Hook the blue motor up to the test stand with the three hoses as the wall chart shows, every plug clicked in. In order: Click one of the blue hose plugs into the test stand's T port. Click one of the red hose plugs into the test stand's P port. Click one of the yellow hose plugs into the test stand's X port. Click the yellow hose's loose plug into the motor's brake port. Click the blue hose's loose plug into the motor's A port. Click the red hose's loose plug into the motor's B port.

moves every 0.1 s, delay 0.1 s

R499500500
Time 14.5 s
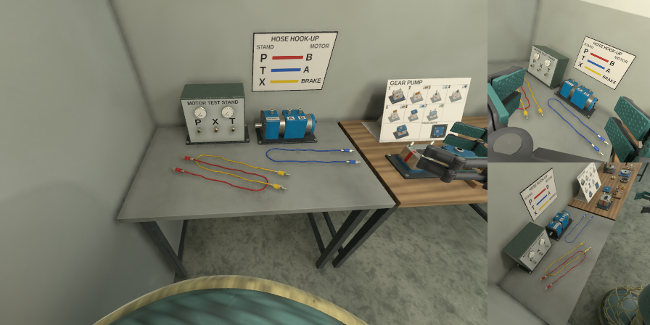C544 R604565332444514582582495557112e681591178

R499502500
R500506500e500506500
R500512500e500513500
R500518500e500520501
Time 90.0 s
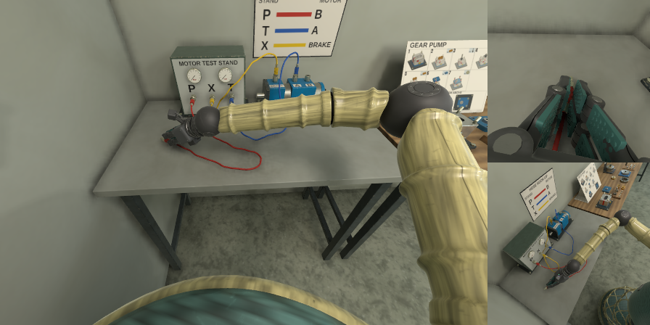C544 R435611396426555539547500588009e591552343

R506486499
R517477497
R530471496
R541470495
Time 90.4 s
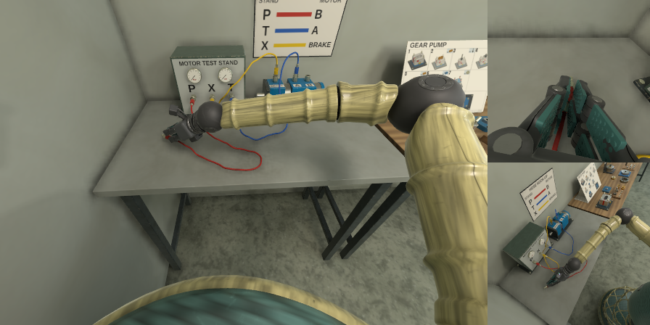C544 R439606396426555539547500588009e595547341

R548472494500499499500
R551475494501497497500e541474473
R551478494503495495500
R548482495506491491500e539495477
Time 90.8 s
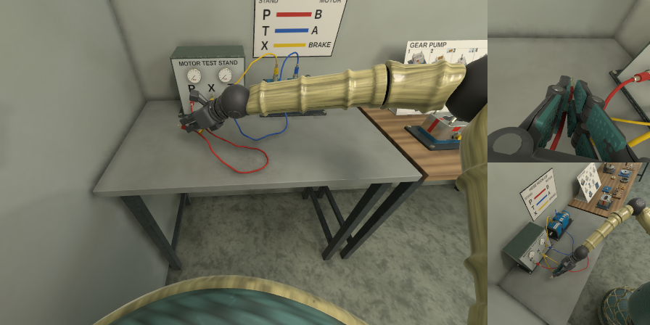C544 R458594394427556539546498589009e611535331

R544483496507488488500e535509483
R544483498508485485500
R548482501510482483500
R550481504511481482500
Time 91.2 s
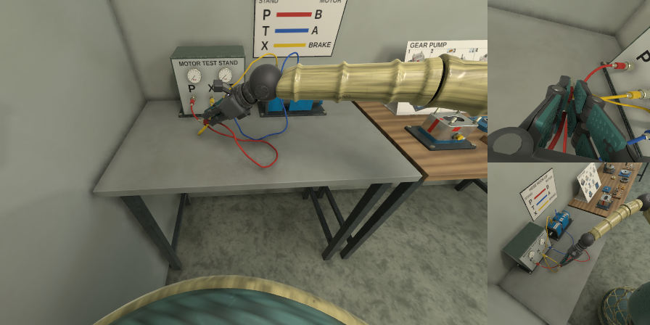C544 R479586392431564533529483594009e627536322

R550481508512481482500
R549480512512481482500
R549481516512481482500
R547482519511482481500
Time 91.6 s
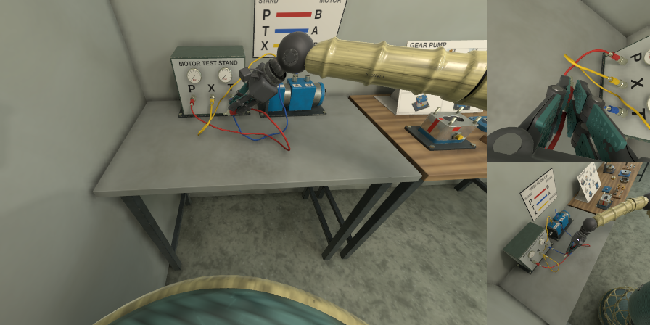C544 R500577396440575527495462593009e637538315

R546482523511482481500
R544482526512482481500
R543483529512481481500
R542484531512481481500
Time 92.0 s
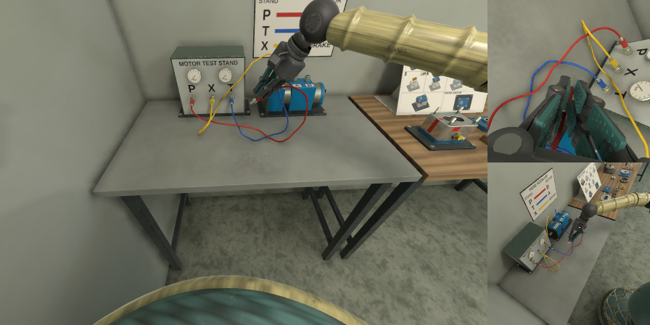C544 R521569405454585527460454579009e639535313

R540484533512482482500
R539485534513482482500
R538486536513482481500
R538488538512482481500
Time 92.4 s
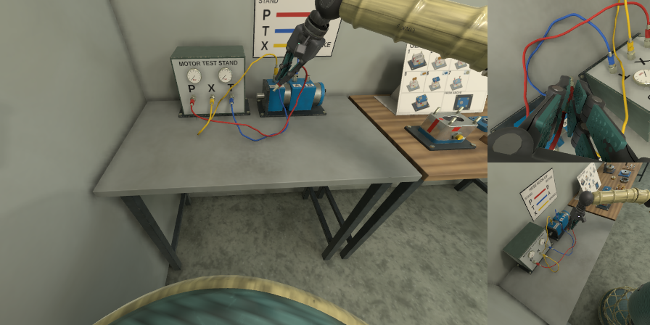C544 R538563419469590531429456555009e637532313

R537489539512482481500
R537491540513482481500
R537492540513482481500
R535495542513482482500
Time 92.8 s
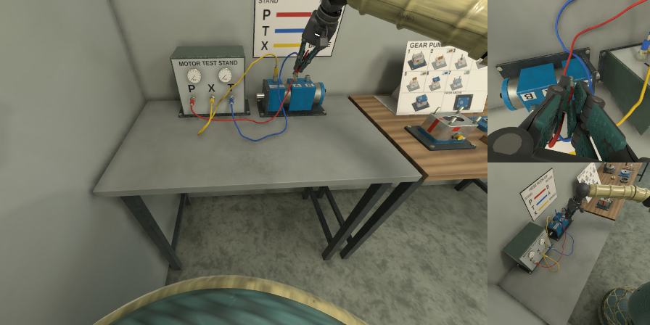C544 R555558435483590540408471525009e633530315

R533500544513483482500
R529506544511486485500
R523512543508490489500
R515515536505494494500
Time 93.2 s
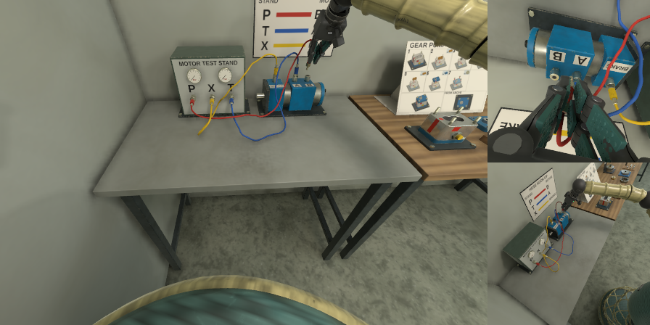C544 R569557454492585552400493498009e629531319

R506514525502498497500
R501509513
hold
R500501501
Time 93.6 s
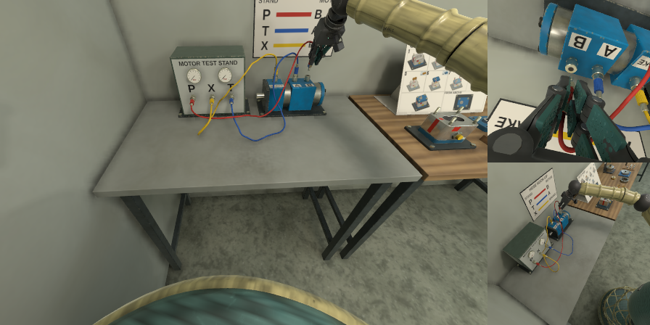C544 R573563465494584555400498492009e624536324

hold
hold
R500503500
R500507500
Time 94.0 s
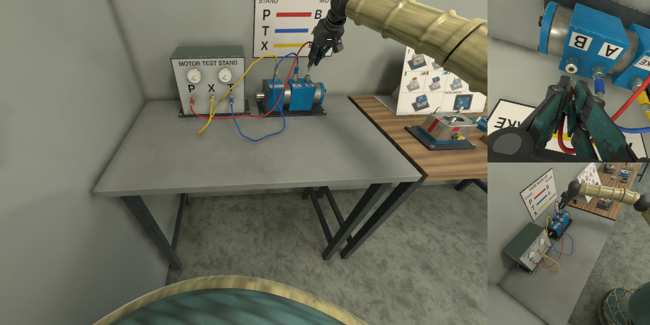C544 R573563465494583555400498492009e624536324

R501511501
R500514501
R500514501
R499514501
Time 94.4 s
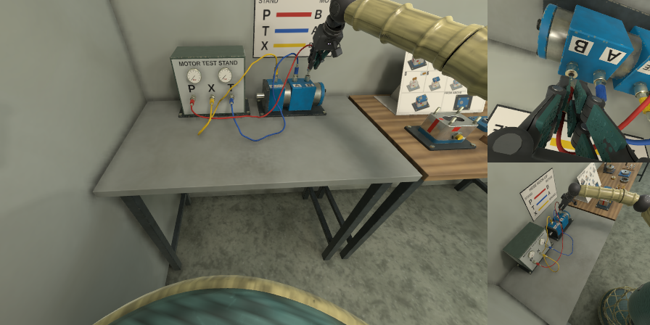C544 R573568465494583555400498492009e625538324

R499514501
R499518502
R499519503
R499524503
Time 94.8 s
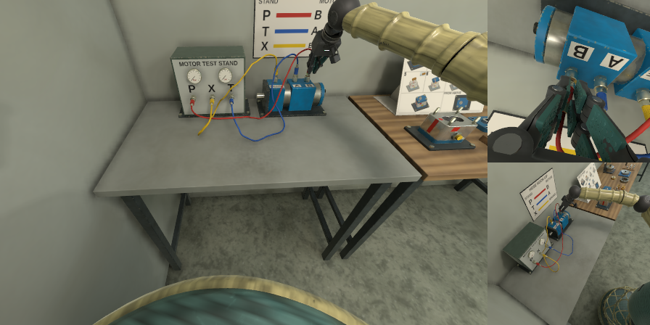C544 R573571466494582556400498492009e626539324

R499526504
R500525504
hold
hold
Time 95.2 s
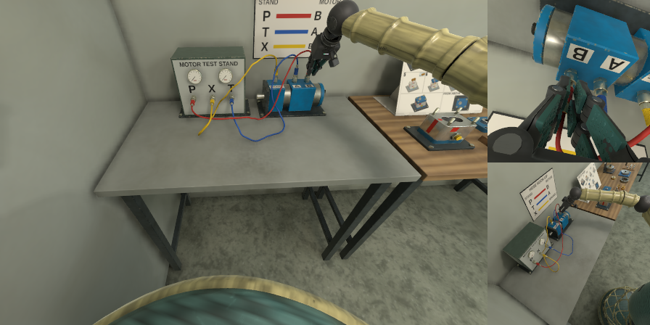C544 R573573466494581559400499492009e628540325

R500519503
R500512502
R500503501
R500496501
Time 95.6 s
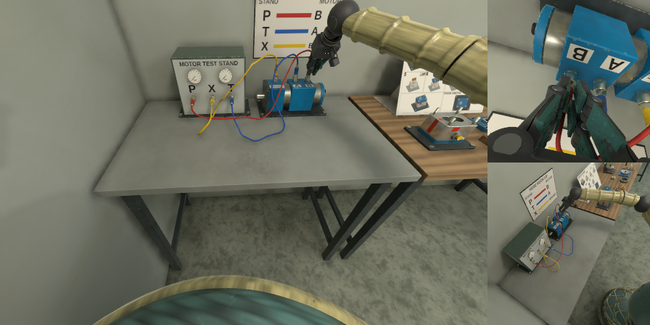C544 R573572465494581558400499492009e628540324

R500494501
hold
hold
R500499499500500500500
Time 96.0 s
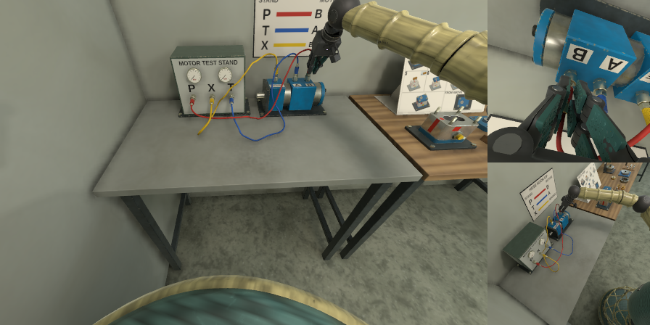C544 R573572465494584554400498492009e625539324

hold
hold
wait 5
R500499500500500500517
hold
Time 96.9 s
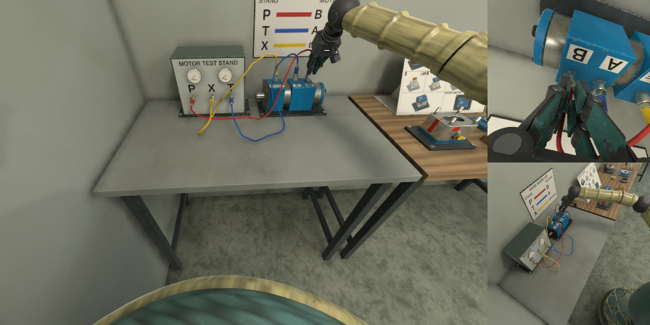C544 R573572465494584554400498492009e625539325

hold
hold
hold
R499496497501500500500
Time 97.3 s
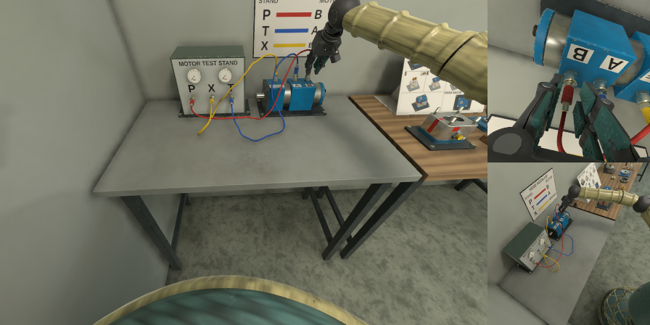C544 R573572465494584554400498492026e625539325

R499489494502500499504
R501480489
R501474483500500500507
R502471477
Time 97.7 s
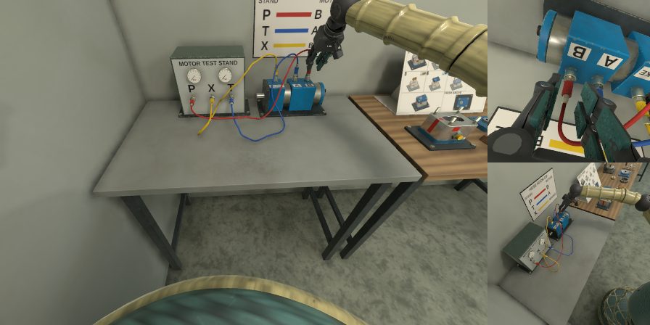C544 R573566462495583555400499492033e627537322

R502470472500500500509
R502471467
R502473464500500500509
R503473462
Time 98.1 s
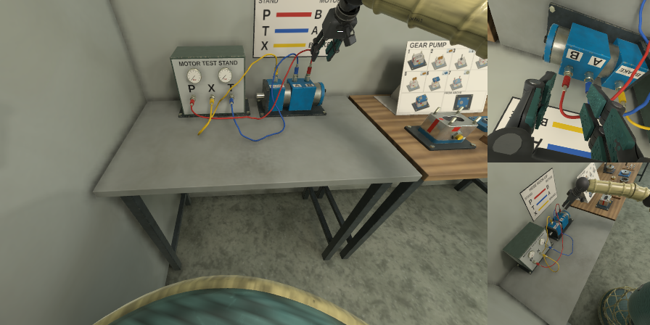C544 R575553449495583556400499492049e634529314

R503474461499500500504
R502478467
R501485476
R500492487
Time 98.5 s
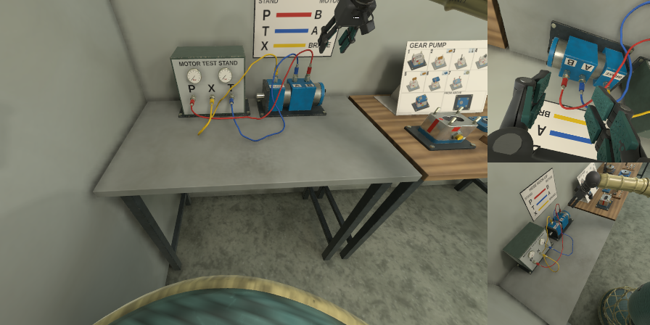C544 R576543434495583556400499492060e642523304

R500497496
hold
hold
hold
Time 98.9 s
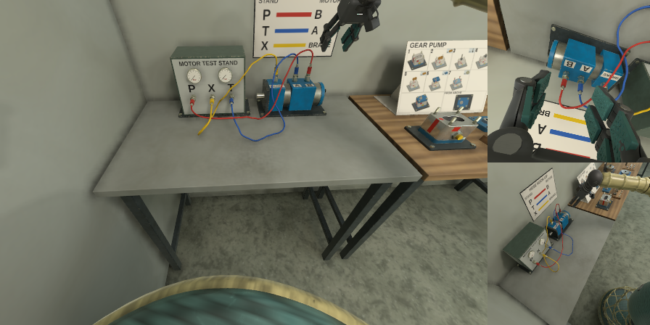C544 R576542432495583555400499492060e643522302

hold
hold
hold
hold
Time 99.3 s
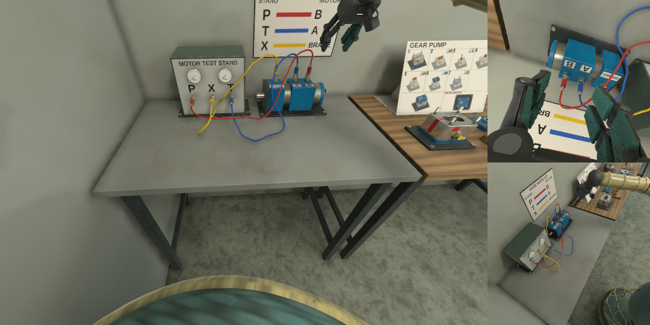C544 R576542432495583555400499492060e643522302

hold
hold
hold
hold
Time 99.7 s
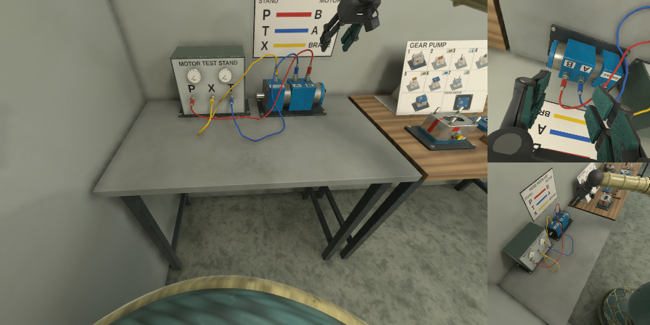C544 R576542432495583555400499492060e643522302

done
